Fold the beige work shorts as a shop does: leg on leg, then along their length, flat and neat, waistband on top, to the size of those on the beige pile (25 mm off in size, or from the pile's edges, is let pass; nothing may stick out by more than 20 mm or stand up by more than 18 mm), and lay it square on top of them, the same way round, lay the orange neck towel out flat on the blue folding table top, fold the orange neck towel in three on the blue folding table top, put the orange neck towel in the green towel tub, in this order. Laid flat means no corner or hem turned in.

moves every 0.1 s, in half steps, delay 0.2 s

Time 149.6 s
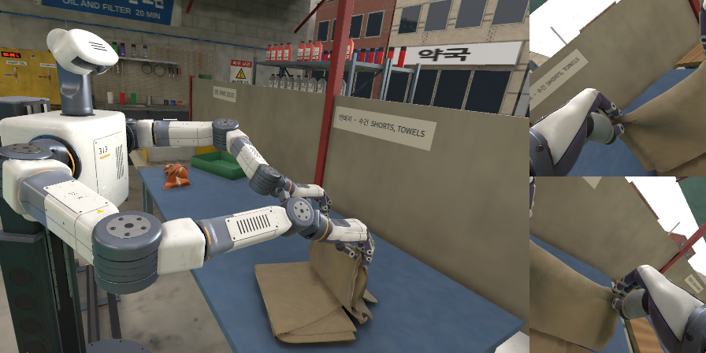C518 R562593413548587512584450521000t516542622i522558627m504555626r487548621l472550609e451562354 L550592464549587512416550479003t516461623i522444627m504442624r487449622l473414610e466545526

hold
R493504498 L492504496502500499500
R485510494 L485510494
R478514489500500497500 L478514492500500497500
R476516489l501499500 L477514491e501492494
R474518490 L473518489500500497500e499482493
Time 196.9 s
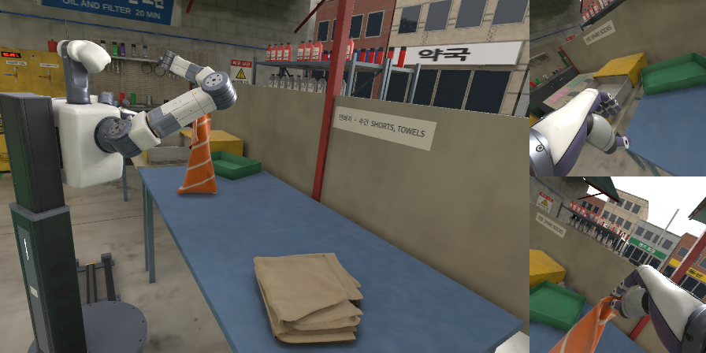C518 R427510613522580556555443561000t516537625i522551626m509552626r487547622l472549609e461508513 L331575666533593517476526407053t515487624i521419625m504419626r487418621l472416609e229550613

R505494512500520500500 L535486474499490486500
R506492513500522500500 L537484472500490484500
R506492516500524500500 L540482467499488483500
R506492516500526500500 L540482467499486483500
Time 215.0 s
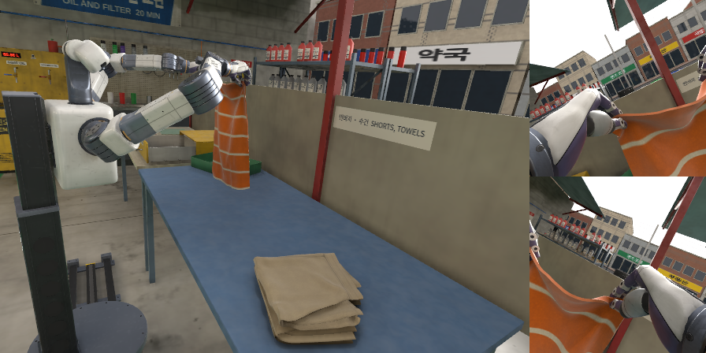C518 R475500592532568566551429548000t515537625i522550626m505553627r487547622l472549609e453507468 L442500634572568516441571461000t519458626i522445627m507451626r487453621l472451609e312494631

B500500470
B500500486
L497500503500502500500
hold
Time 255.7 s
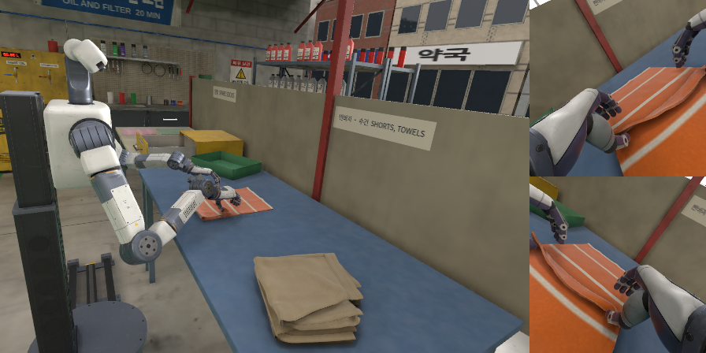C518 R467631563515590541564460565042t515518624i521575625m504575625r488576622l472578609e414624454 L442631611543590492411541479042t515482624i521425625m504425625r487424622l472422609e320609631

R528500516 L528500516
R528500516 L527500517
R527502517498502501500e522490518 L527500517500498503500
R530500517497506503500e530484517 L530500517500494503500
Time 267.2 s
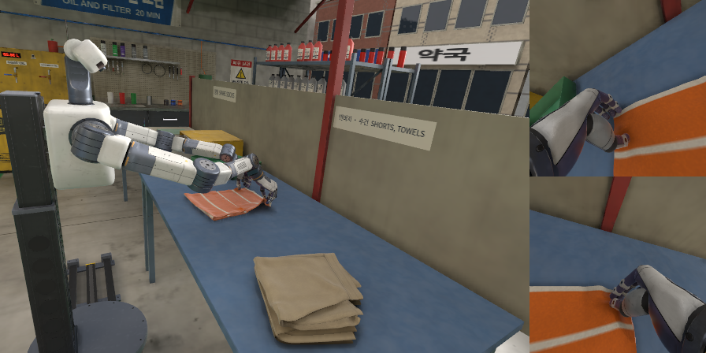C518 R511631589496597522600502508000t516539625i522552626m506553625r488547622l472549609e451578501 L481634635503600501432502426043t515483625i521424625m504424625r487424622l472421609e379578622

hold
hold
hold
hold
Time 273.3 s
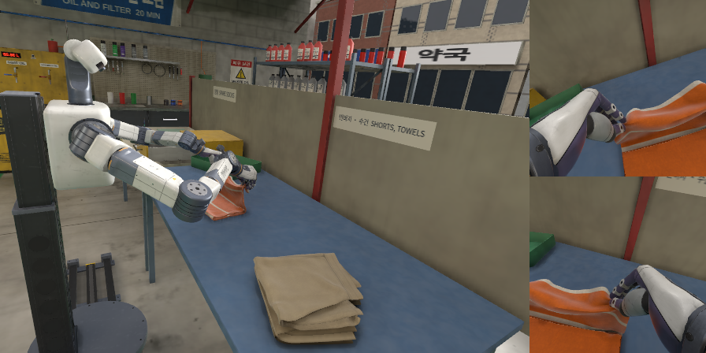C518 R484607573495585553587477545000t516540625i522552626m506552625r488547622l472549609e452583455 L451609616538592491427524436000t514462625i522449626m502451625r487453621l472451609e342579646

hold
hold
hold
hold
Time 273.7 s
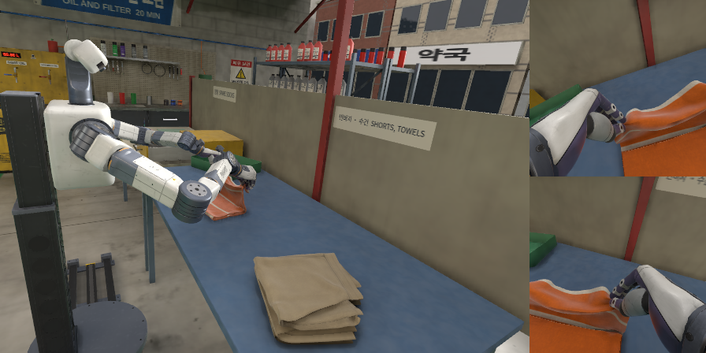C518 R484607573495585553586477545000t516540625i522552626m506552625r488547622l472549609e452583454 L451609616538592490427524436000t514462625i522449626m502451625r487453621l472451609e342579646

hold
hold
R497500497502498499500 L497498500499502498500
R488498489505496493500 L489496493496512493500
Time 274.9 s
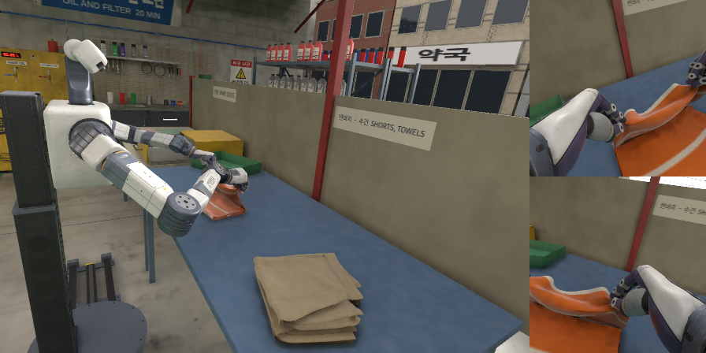C518 R477608567505579561577458547000t516540625i522552626m506552625r488547622l472549609e445590443 L444609611546585474417532455000t514462625i522449626m502451625r487453621l472451609e325578650

R483512483509496485500e431570495 L482510481509500482500e455638426
R484512487508496488500e444550494 L484512490509498485500e458638408
R483514488508494488500e447542492 L481514492510498484500e460630391
R479516484510494484500e441540489 L477518488512498480500e458626369
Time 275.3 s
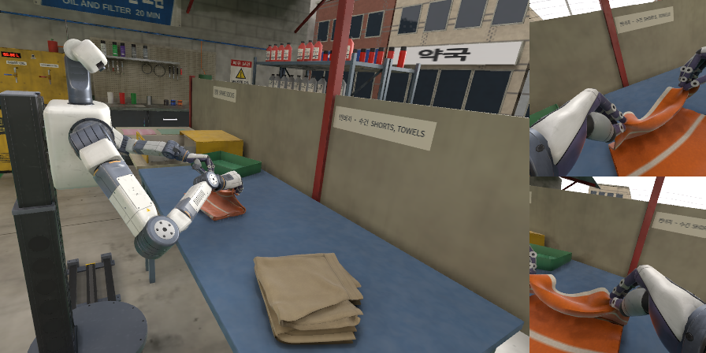C518 R472610564511573567569446548000t516540625i522552626m506552625r488547622l472549609e430608441 L440611607555579475419545463000t514462625i522449626m502451625r487453621l472451609e316595642

R476520481510492481500e438536484 L475522485514498476500e453612358
R476520481512492480500e441528481 L473524486515498477500e455584366
R478520482515492480500 L475522485517498476500e457554391
R480522485515492480500 L477520485515500475500e460534414
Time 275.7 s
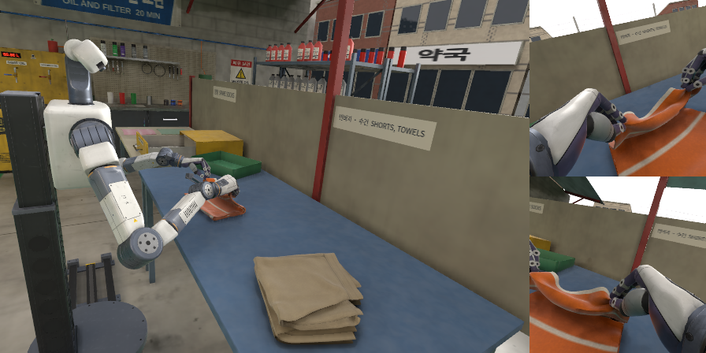C518 R468613561516567573560435547000t516541625i522552626m506552625r488547622l472549609e418616438 L436614605567572482427559467000t514462625i522449626m502451625r487453621l472451609e308620618

R480522488512492480500 L480520485515500475500e464520434
R483518488512492480500 L483518488515498475500
R484516487512492480500 L485518489517498476500
R487516487512492480500 L485516489515500475500
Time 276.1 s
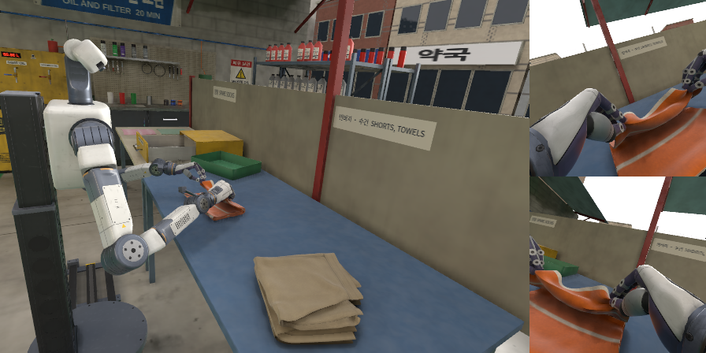C518 R464617558520557579547423543000t516541625i522552626m506552625r488547622l472549609e410618434 L431618602578561489438574473000t514462624i522449626m502451625r487453621l472451609e299628600

R488514492512492483500e503490487 L490514490513500479500
L492508494507500486500
R499502498502498496500
hold
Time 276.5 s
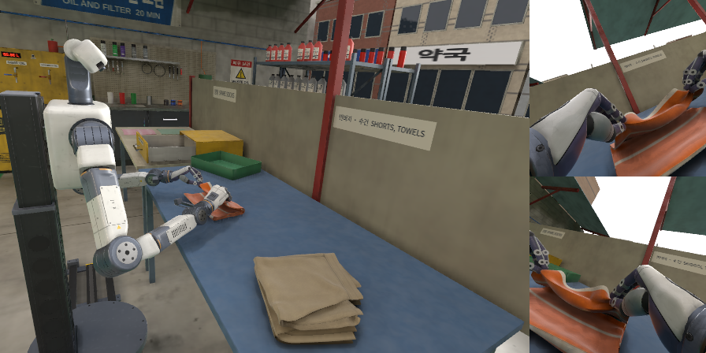C518 R461619556523549584536415539000t516541625i522552626m506552625r488547622l472549609e408618432 L429620601587550495450585481000t515462624i522449626m502451625r487453621l472451609e294629594

hold
hold
hold
hold
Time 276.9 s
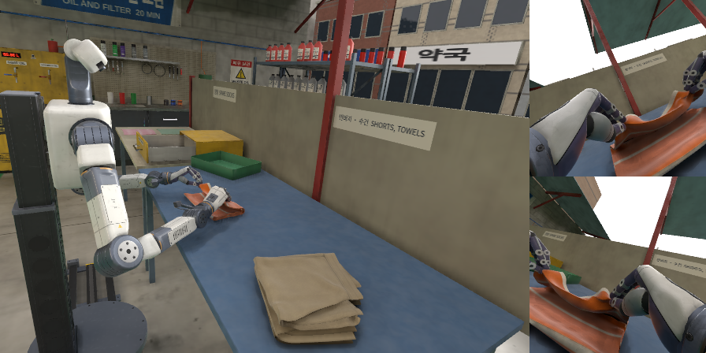C518 R461620556523547585532414538000t516541625i522552626m506552625r488547622l472549609e409617431 L428620600588547496454587482000t515462624i522449626m502451625r487453621l472451609e293628593

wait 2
R500506500493502504500 L499506498498500510500
R497514500482504507500 L496512498497502521500
R496520498475502510500 L493516498496502527500
R495522497473500512500 L494520499496502529500
R497520497472498513500i497477489 L496520498497502531500
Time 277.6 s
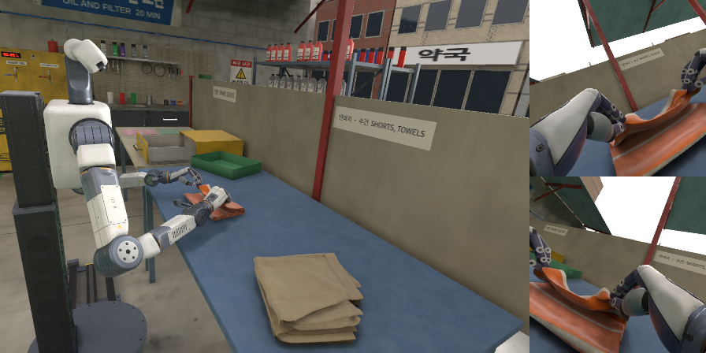C518 R460622556523554581536418544000t516541625i522552626m506552625r488547622l472549609e408617431 L428622600584554495446582481000t515462624i522449626m502451625r487453621l472451609e293628594

R499518498472498513500 L497518497500502531500
R500516500475498510500t504538479 L497516497500502528500
R497514500479500506500 L499514498501500523500
R499506498487500503500
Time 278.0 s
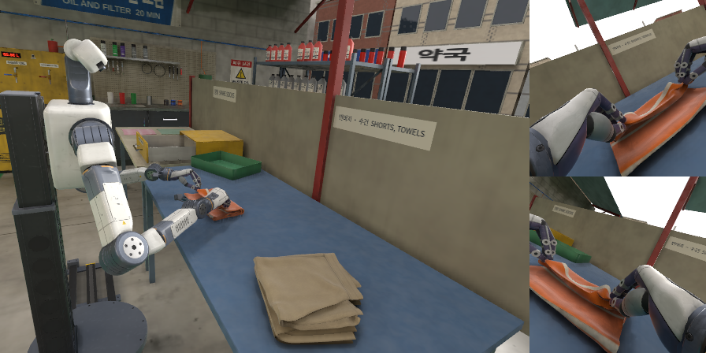C518 R460627555517570570542431559000t516541625i522553626m506552625r488547622l472549609e413613429 L426627599571570493430569481000t515462624i522449626m502451625r487453621l472451609e294627597

R500502500493500501500 L500502500501500504500
hold
R500500500
hold
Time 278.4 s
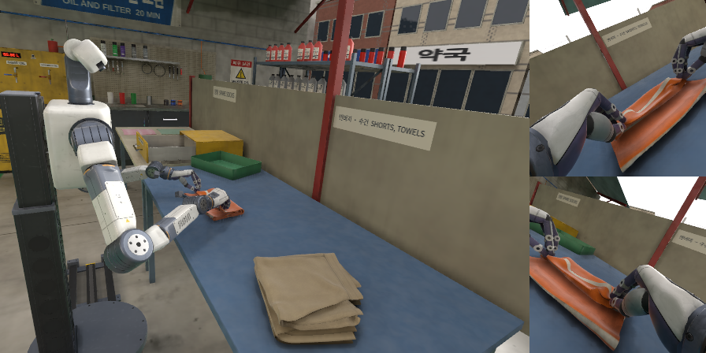C518 R459628554515576564543437565000t516541625i522553626m506552625r488547622l472549609e416612430 L426628599565576493425563481000t515462624i522449626m502451625r487453621l472451609e296627599

Rt503533482i498481491m499492496r499503500l499502501 L500500500500500503500t505467483i497520490m503507495r500497501l499498501
R500500500498500501500t500511494i499498498m498505499r499511501l498511502 Lt502487494i499503498m502495499r500491501l498489502e503504495
R500498500495500504500t499486500i500517500m499519501r499521501l499522501 L500496500499500506500t501512499i499482500m500477501r498473502l499478501
R498494501494500505500t500476500i501522499m500523501r500522500l501525499 L499494498498500507500t500523501i499479500m500474501r499474500l501477500
R497490500489500506500t500472500i500521498m500518500r501515499 L499488498497500513500t500527501i499479499m501480500r501482499
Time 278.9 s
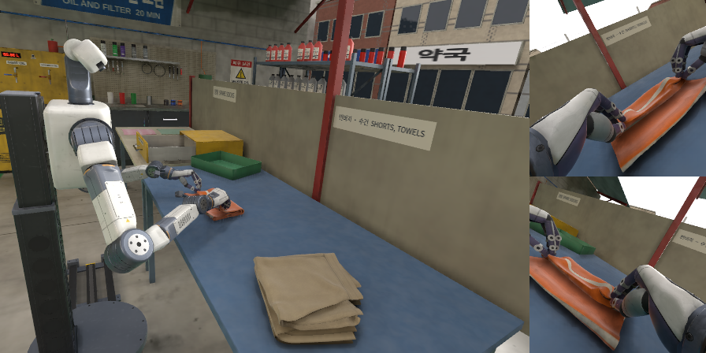C518 R459628554515576563543438565000t515541624i521556626m504556624r487554623l471556611e416612430 L426629599564577493424562481000t515461624i522446626m504446625r487446622l470444611e297627599

R497484500485502507500t500485500i500511499r501509499l501509499 L499484498498498517500t499514500l502492499
R498476501481504508500t500496500i500503500r501506499 L500478497499496521500l501495499
R500472503476506512500l501502500 L503472497497494525500t500499500i500499500r500499500
R502468506472508513500 L506468501496492529500m500501500e567494541
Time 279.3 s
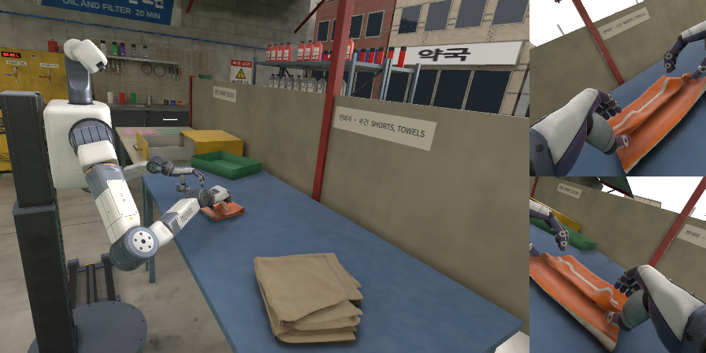C518 R459626554512581558546444569046t515516624i521577625m504576625r487573622l472578609e420610431 L426627599558581493419556480045t515484624i521424625m504423625r487424622l472424610e300628600

R505466509469510513500 L510466502497490534500e582482559
R507466512466514512500 L512466505499486537500e595470569
R511470514465516514500 L516470507499484537500e603460568
R515474516466516515500 L520476509498482538500e603452566
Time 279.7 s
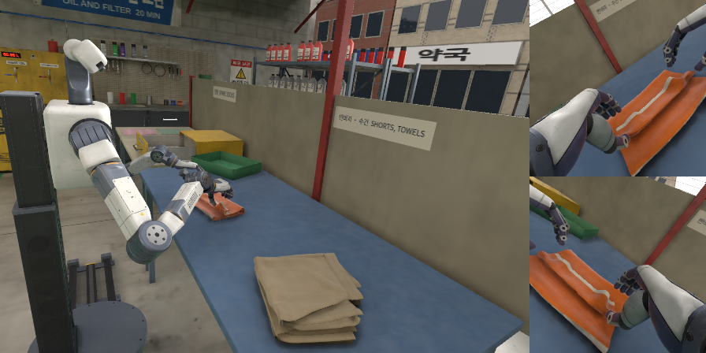C518 R459620555507592539555464575046t515516624i521577625m504577625r488577621l473579609e427608437 L426620599539592494411536473045t515483624i521423625m504423625r488423622l473421609e312627607

R520482518466516515500 L524484511496484537500e601448554
R524490519467516514500 L526488512496484537500e594448542
R524496519467516514500 L527494514497484534500e586448533
R517498514476512512500 L522496511497488525500e562458522
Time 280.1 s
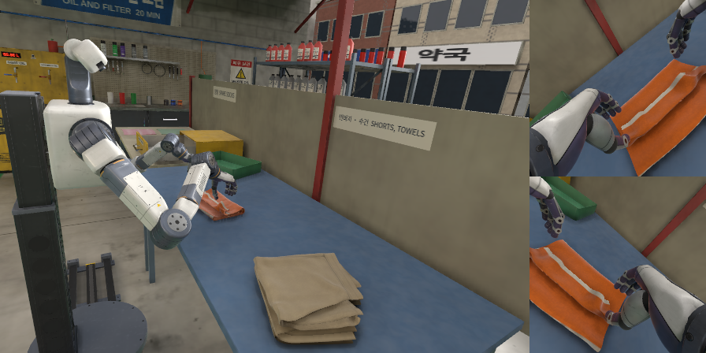C518 R462616557501599516566487574046t515516624i521577625m504577625r488577621l473579609e437606453 L430616601515599496408513462045t515483624i521423625m504424625r487423622l473421609e332618619

L511498504499494514500
R501498502496502501500
hold
hold
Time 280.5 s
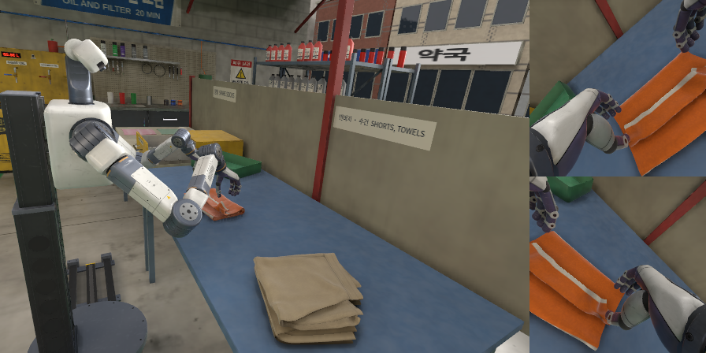C518 R465616559494600503571502570046t515516624i521577625m504577625r488577621l473579609e443602465 L432616603500600495410498456045t515483624i521423625m504424625r487423622l473421609e345610623

hold
hold
R509512511492494506500t500490500i500510500m500510500r500510500l500508500 L517510502495506509500t500510500i500490500m500490500r500490500l500492500e519482510
R516524520483488514500 L533520502491510520500e538466518
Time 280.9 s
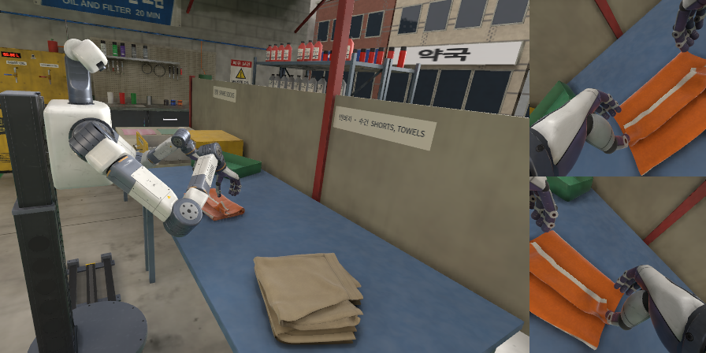C518 R465615559495600503571502570046t515516624i521577625m504577625r488577621l473579609e443602466 L432616603500600495410498456045t515483624i521423625m504424625r487423622l473421609e345610623

R517530527475486520500 L535528502488512530500e548454520
R512530524472486520500l500503500e523468553 L529530497488514533500l500498500e547454516
R501526517471486521500e525458549 L519528492488514533500l500498500e546456512
R493524511471486518500e520462546 L513528487490514532500e543458506
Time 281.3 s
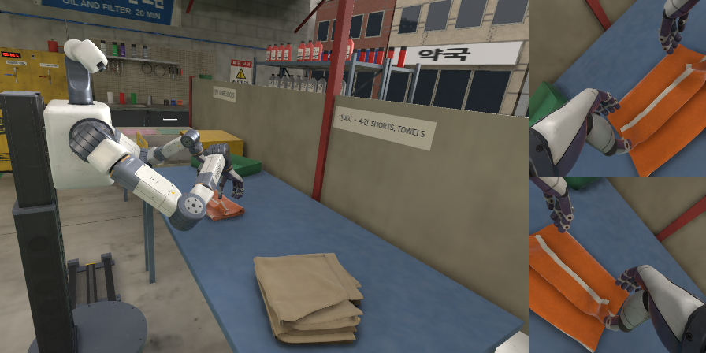C518 R467620562485598490565518574065t515507624i521587625m504587625r488587621l473588609e445600472 L437620602485598490409482462064t515493624i521414625m504414625r487413622l472413609e351605626

R486522509473484517500e516466541 L506526482491516530500e541460503
R482522507474486516500e514468535 L503524482493514529500e538464502
R480520498480492514500e511474522 L497520484493510524500e527474501
R480516491485496510500e508484506 L491516486496504517500e514482501
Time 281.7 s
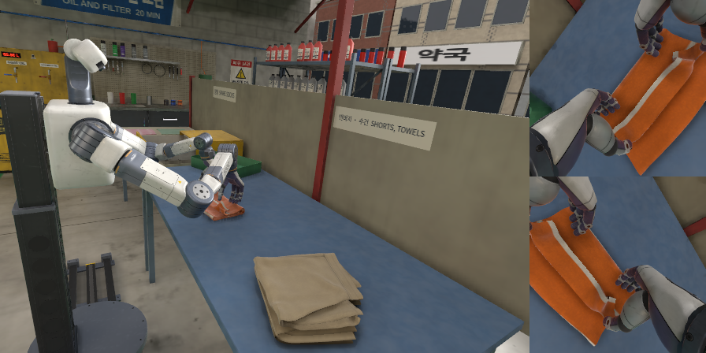C518 R465625564475592469553540574065t515506624i521587625m504587625r488587621l472589609e449593481 L438625599462591486412460474064t515493624i521413625m504414625r487413622l472411609e360597628

R479510484e508488491 L484508487e501490507
R475504482e506494479 L477504485500498503500e490496510
R474500480e501504473 L476500483
R474498480503500497500 L476498483500500497500
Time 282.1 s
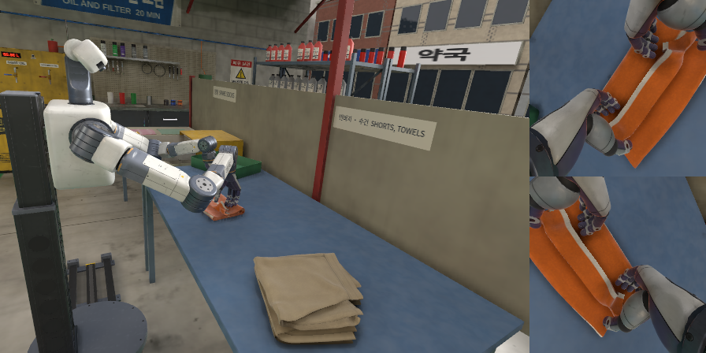C518 R461627562471587460549550572065t515506624i521587625m504587625r488587621l472589609e451589484 L436628597453587485416450477064t515493624i521413625m504414625r487413622l472411609e363592628

R476494481506502498500 L475494485502500493500
R475492482509500495500 L473492483502500490500
R474492480511500494500 L472490482503500487500
R472492479512500493500 L471490480503500487500
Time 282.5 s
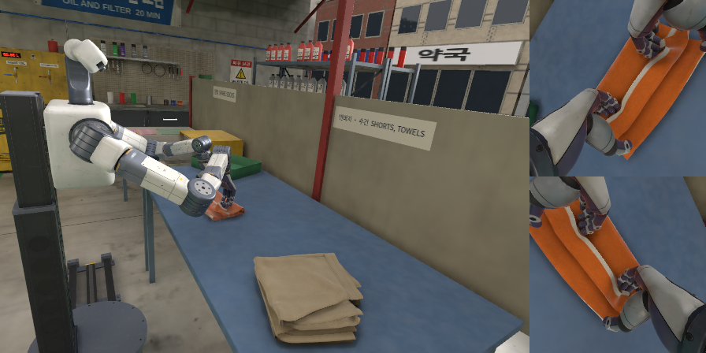C518 R456627558472588462550547573065t515506624i521587625m504587625r488587621l472589609e451590478 L432627594455588485415452476064t515493624i521413625m504414625r487413622l472411609e360593630

R472492479512500493500 L468490477504500486500
R471496477511500491500 L465492477504500486500
R471500477512500493500 L465498477504500486500
R470504476512500493500 L463504476504500486500
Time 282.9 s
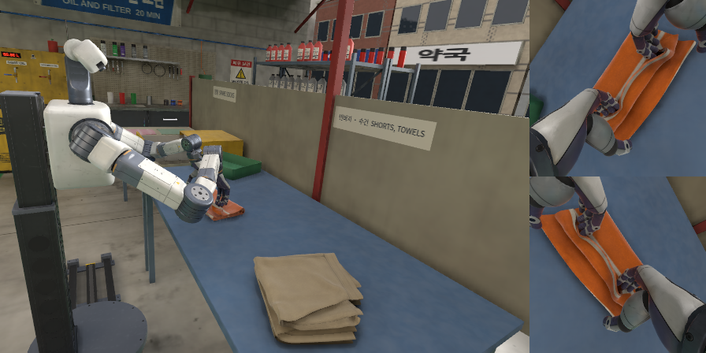C518 R450625554477593470552538577065t515506624i521587625m504587625r488587621l472589609e450591470 L425625589464593488411462475064t515493624i521413625m504414625r487413622l472411609e355595632

R470508476512500493500 L463510476504500486500
R471512477512500493500 L465512477503500487500e464520501
R472512479512500493500 L467514478503500487500e466520499
R471512477512500493500 L471512480504500486500e467518501
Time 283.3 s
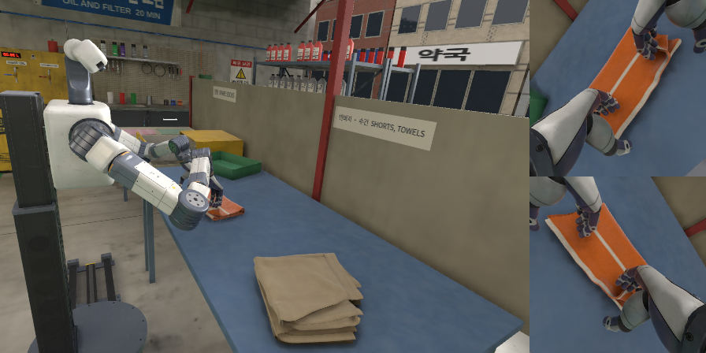C518 R444626550483596478554528579065t515506624i521587625m504587625r488587621l472589609e448593462 L418627585474596491408472474064t515493624i521413625m504414625r487413622l472411609e348597634

R472508479511500491500 L472508482504500486500
R475502482511500491500 L476500483504500486500
R479492484514500491500 L479490487504500486500
R483480486512500493500 L481478490503500485500
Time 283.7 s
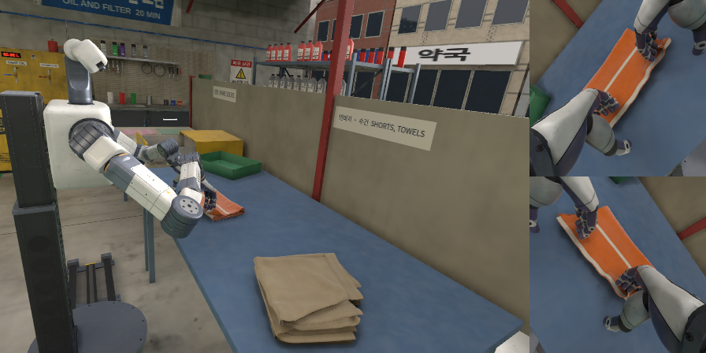C518 R440628546488598485555519581065t515506624i521587625m504587625r488587621l472589609e445595453 L414628581482598493406481473064t515493624i521413625m504414625r487413622l472411609e342601634

R490470490512500493500 L486470493504500486500
R495466494512500493500e494498484 L491466495504500486500
R497476497 L497476497
L500490500
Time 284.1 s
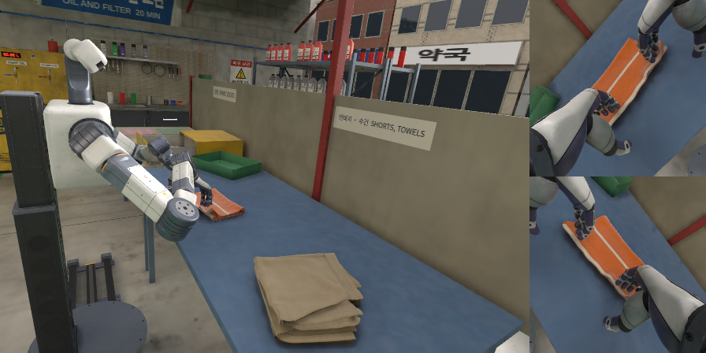C518 R436625544493600494556509582065t515506624i521587625m504587625r488587621l472589609e444595447 L410625579492600496404491473064t515493624i521413625m504414625r487413622l472411609e338601635

hold
hold
hold
hold
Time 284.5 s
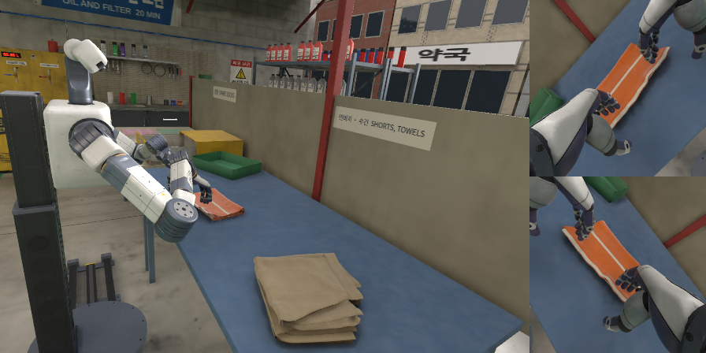C518 R436622544495600497556505582065t515506624i521587625m504587625r488587621l472589609e443595446 L410622579496600497404495473064t515493624i521413625m504414625r487413622l472411609e339600636

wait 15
R513504487502508499500 L491500508502496499500
R527508476502516499500 L484500515502492499500
R534516472502522499500 L487500521500490497500
R532522479502522499500 L493502524500490497500
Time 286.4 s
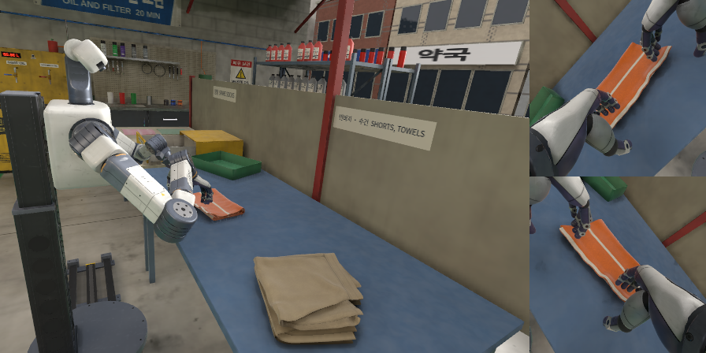C518 R438622542495600498559505581065t515506624i521587625m504587625r488587621l473589609e443595445 L409622580496600497404495471064t515493624i521413625m504414625r487413622l472411609e338600636

R525530490503522497500 L499502527500488497500
R515534496503522497500 L502502527502488499500
R504534499502522499500 L503500526502488499500
R500530503502520499500 L505500522502490499500
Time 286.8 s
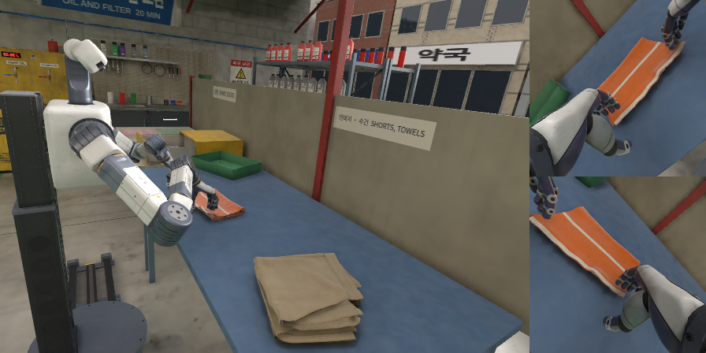C518 R444627539496600500571503571065t515506624i521587625m504587625r488587621l473589609e441595440 L408622585498600497407497464064t515493624i521413625m504414625r487413622l472411609e334599638

R498524504 L510500518500490497500
R498516501 L513502515502488499500
R500508500499502498500 L515502516500488500500
R502502499 L520502515500488500500
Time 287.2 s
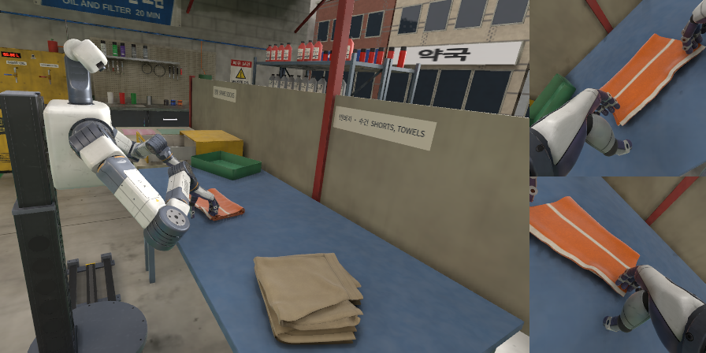C518 R444632539497600501578501563066t515506624i521587625m504587625r488587621l473589609e438599441 L409622589499600497410498457064t515493624i521413625m504414625r487413622l472411609e332598638

R504488502 L523502515500490500500e518486506
R509474505 L527502517500490500500e521484506
R522462518 L533502522500488500500e521486503
R537462532 L540504524500488500500e524484504
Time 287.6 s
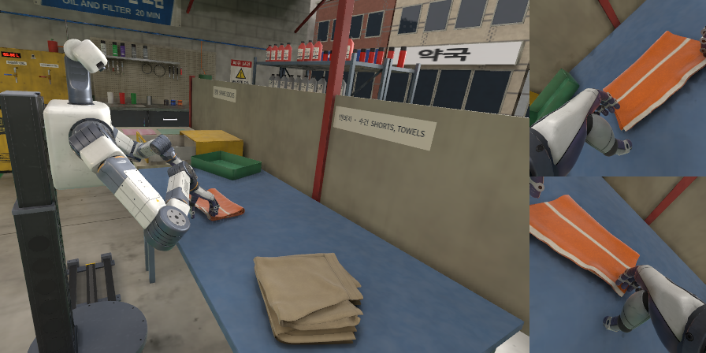C518 R444632539498600501579501562066t515506624i521587625m504587625r488587621l473589609e438599442 L412622592499600498413498451064t515493624i521413625m504414625r487413622l472411609e335598638

R556468547 L547506529500490500500e528476506
R570478557 L554508534500490500500e528482503
R578490560 L559508537
R579500559 L559510537
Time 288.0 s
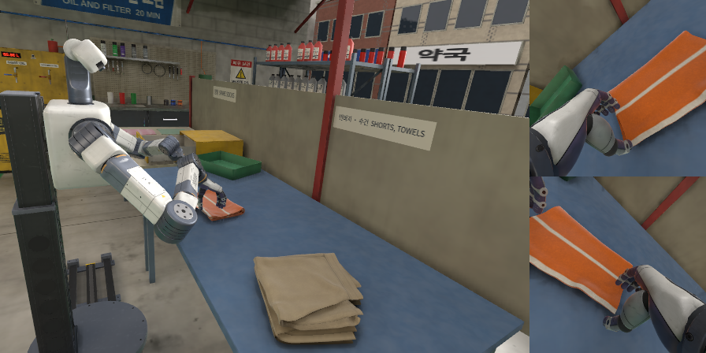C518 R453625546498600501578501562066t515506624i521587625m504587625r488587621l473589609e443597448 L421623597499600498417498444064t515493624i521413625m504414625r487413622l472411609e340594639

R570510551 L554514534
R560520544 L545520530
R541528531e499510527 L533528522
R526534520e493516516 L523532515
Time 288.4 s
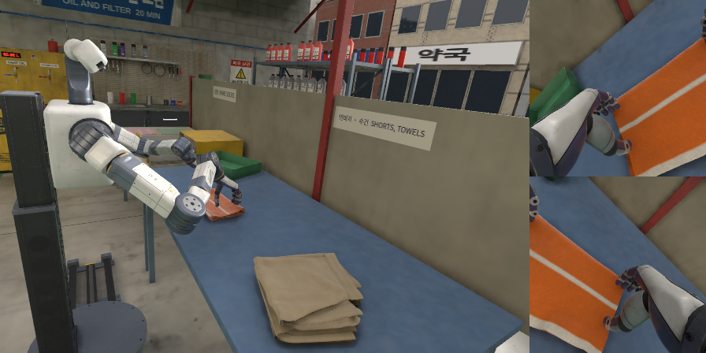C518 R467625557497600500578502562066t515506624i521587625m504587625r488587621l473589609e447595459 L433626604499600497418498442064t515493624i521413625m504414625r487413622l472411609e345592639

R512530508 L512530505
R505524503 L504526502
R500514500 L500516500
R500504500 L500502500
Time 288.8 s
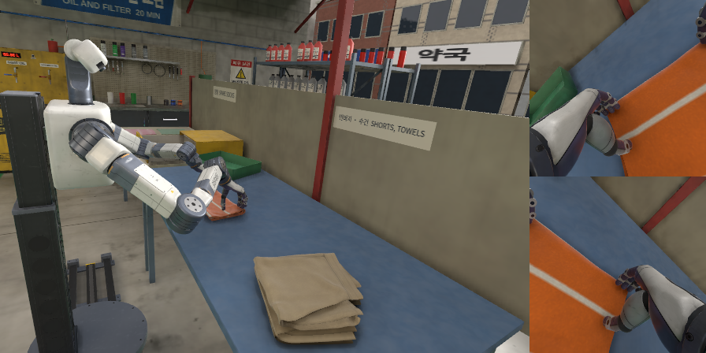C518 R472631561497600501578502562066t515506624i521587625m504587625r488587621l473589609e446597463 L437632607499600497418498442064t515493624i521413625m504414625r487413622l472411609e346593638

R497486500 L499484498
R495470497 L495466497
R485458491 L487456490
R472454484 L475452482
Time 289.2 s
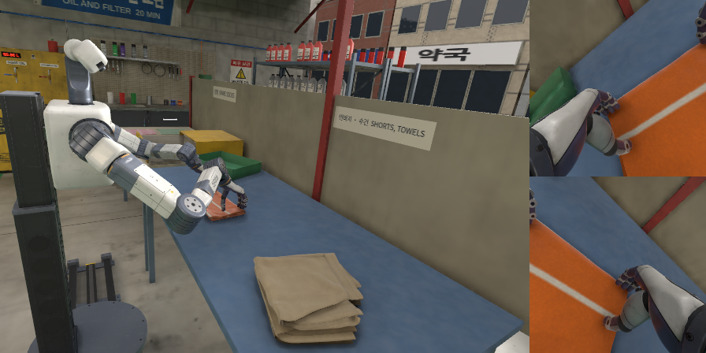C518 R472631561498600501578501562066t515506624i521587625m504587625r488587621l473589609e446598463 L437631607500600497418498442065t515493624i521413625m504414625r487413622l472411609e346594637

R458458477 L462458472
R450466471 L454464466
R452478472 L452476467
R458488475e493504482 L456486469
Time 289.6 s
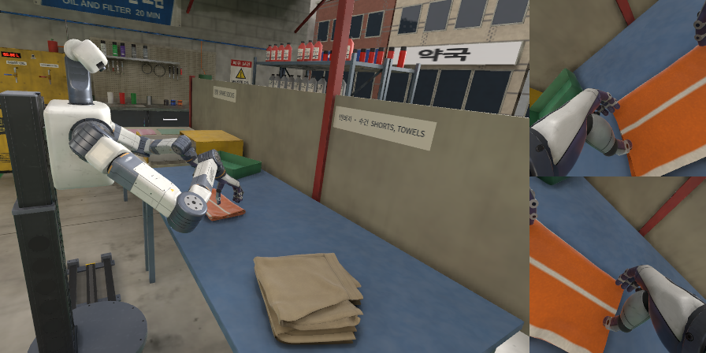C518 R466622557498600501578501562066t515506624i521587625m504587625r488587621l473589609e447595461 L431622603500600498418499442065t515493624i521413625m504414625r487413622l472411609e346591639

R475494485 L472494482
hold
L500500500
R500502500
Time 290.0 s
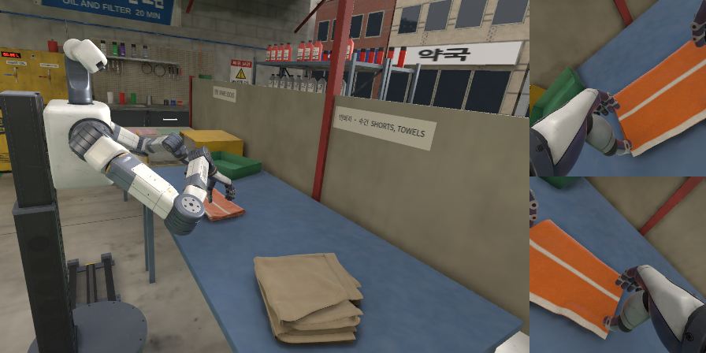C518 R459620553498600501578501562066t515506624i521587625m504587625r488587621l473589609e446595457 L424620598500600498418499442065t515493624i521413625m504414625r487413622l472411609e344591640

hold
hold
hold
hold
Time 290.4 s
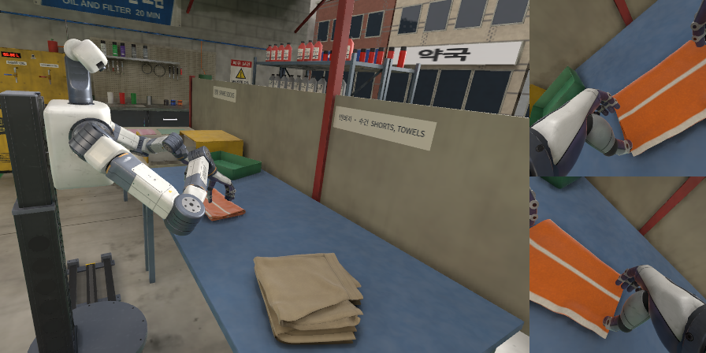C518 R459620553498600501578501562066t515506624i521587625m504587625r488587621l473589609e446595457 L424620598500600498418498442065t515493624i521413625m504414625r487413622l472411609e344591640

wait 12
R496508498t500506500i500494500m500495500r500495500l500495500 L499510496502498499500t500494500i500505500m500505500r500505500l500503500
R493518495502502499500 L499520493
R492528494m500495500l500496500 L500528490502498499500i500505500r500505500l500503500
R494532492502504499500t500505500i500498500m500499500 L501532492500498497500t500491500i500504500m500502500r500502500l500503500
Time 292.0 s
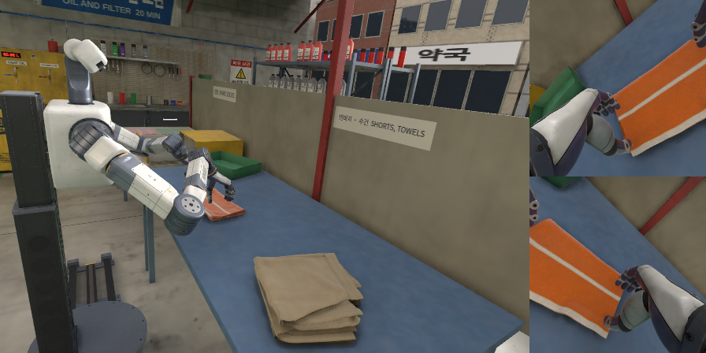C518 R458621553498600501578501562060t515509624i521584625m504585625r488584621l473586610e446595457 L424621597500600498419499442059t515490624i521416625m504416625r487416622l472413610e344591640

R495534494502504499500t500514499i500493500m500497500 L499536493500498497500t500499500i500501500m499500500
R495536497t500504500i500497500m500499500 L499536496502498499500m500501500
R497530500t500496500i500502500 L500532497502498499500
R500526500i500504500 L502526499
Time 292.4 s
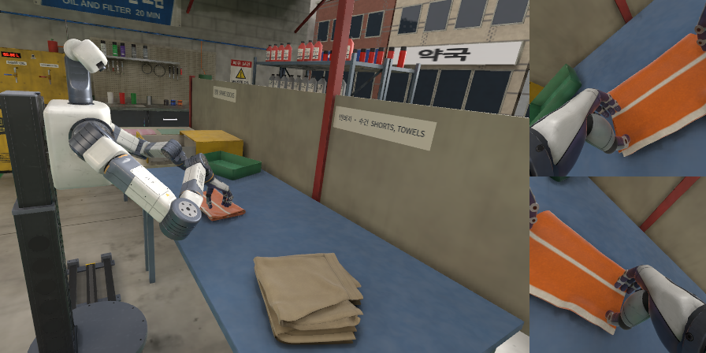C518 R457626552499600502580500560049t515517624i521579625m504582625r488582621l473584609e444598455 L424626596501600498419500441049t515484624i521420625m504419625r488419622l472417610e343594638

R500516500 L500516500
hold
hold
R500500500
